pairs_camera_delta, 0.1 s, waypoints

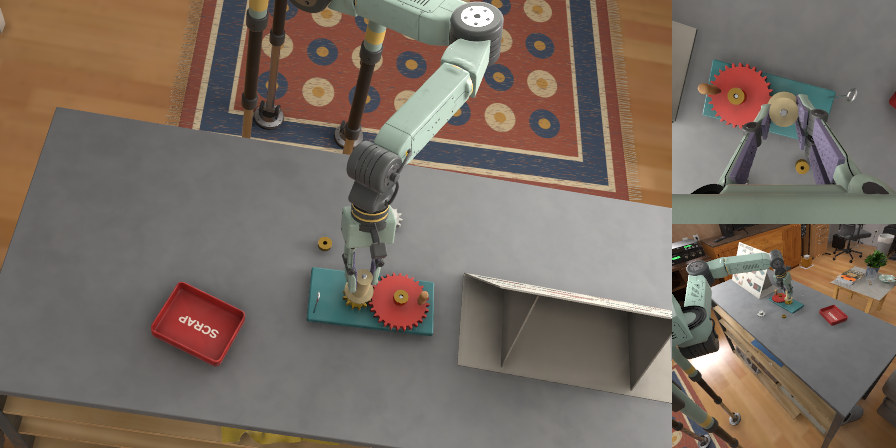R 48 94 1520, -6 76 65, -98 9 -19, 30. Base. Camera 1461, 13 -48 -87

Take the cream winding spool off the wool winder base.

position x=+5 y=-17 z=-30 rotation rx=-0.1 ry=-0.3 rz=+0.1 grip=-10 | base forward=+0 left=+0 turn_left=+0.0
